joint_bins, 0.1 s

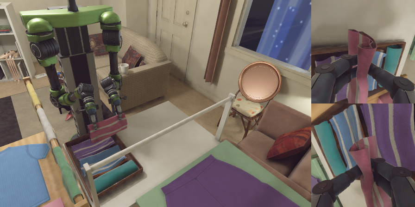R joints -23 -6 134 -35 -70 -149, 511 -139 179, 45 -8 -89, -86 21 -46, 0, tips 0 -7 144, 12 7 146, -12 8 146. L joints -35 -1 129 -31 -67 -151, 512 19 178, 46 -7 -89, 89 -2 46, 0, tips 0 7 144, 12 -6 145, -12 -7 146. Torso joints 551. Base. Camera 1388 -396 1004, -63 51 -59, 60 80 5

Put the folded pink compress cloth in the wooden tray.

135 129 127 132 130 123 0 128 128 128 128 128 128 128 128 128 125 133 122 128 128 132 0 128 128 128 128 128 128 128 128 128 128 128 128 128
